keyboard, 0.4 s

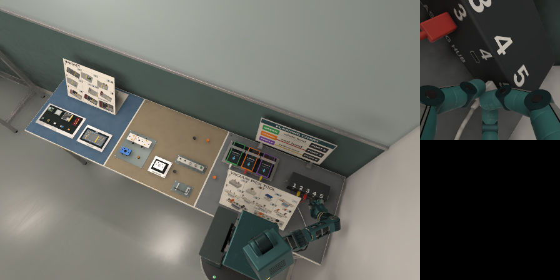R 607 1797 369, 29 70 65, 93 -35 -3, 6, tips 0 -15 152, -3 -1 141, -15 8 151. Base. Camera 1848, -3 91 40, 100 3 0

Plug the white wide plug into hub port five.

> a4 r1 s9 thumb 1 -21 11 index 3 1 1 middle -24 18 16 B 0 0 0.1
